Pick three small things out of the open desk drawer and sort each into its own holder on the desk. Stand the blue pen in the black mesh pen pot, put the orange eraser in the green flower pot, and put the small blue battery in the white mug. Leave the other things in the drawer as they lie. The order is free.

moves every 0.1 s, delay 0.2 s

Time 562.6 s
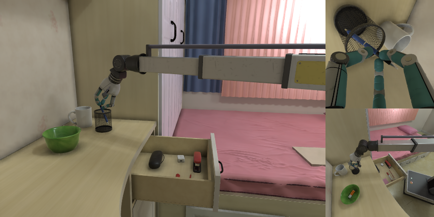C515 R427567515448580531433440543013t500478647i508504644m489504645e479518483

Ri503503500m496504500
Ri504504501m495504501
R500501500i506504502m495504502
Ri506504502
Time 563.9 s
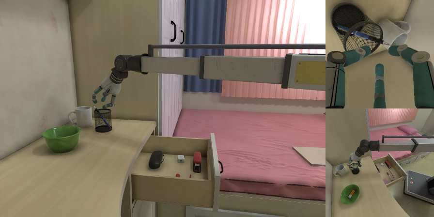C515 R427565515444576533436435541041t500472647i524514646m476514647e482518482

R524477486508500513500t500489500i510506500m490506500
R528478483507500512500t500489500i510506500m490506500
R531481481506500510500t500490500i510505500m490506500
R532486481504500507500i507504500
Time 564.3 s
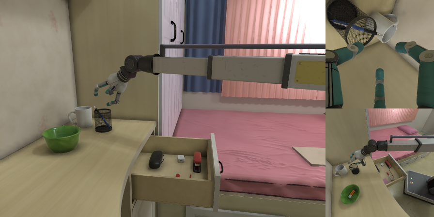C515 R433556511433562540448422534068t500457647i536521647m464521647e496518474

R530492482502500504500
R526497485501500502500
R520500489
R513500493
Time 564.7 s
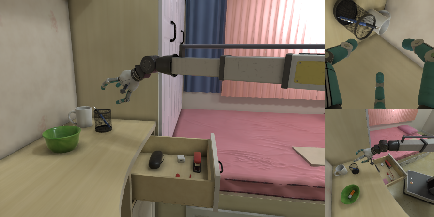C515 R446550503427552543456415529089t500448647i545526647m455526647e512518464

R506500496
hold
hold
hold
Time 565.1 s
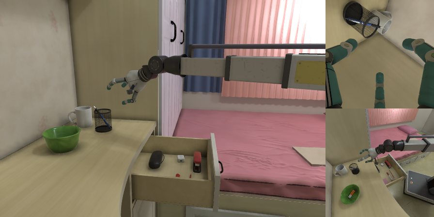C515 R452550500426552544457414529090t500448647i546526647m454527647e519518460

hold
hold
hold
hold
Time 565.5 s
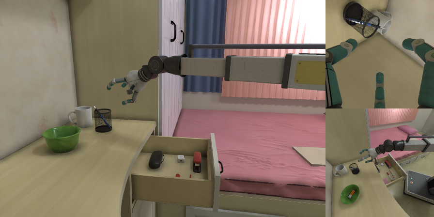C515 R452550499426552544457414529090t500448647i546526647m454527647e519518460

hold
hold
hold
hold
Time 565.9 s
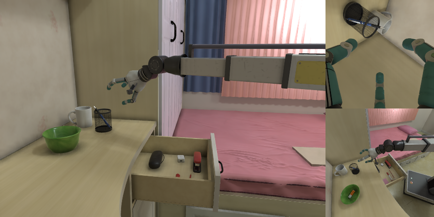C515 R452550499426552544457415529090t500448647i546526647m454527647e519518460

done
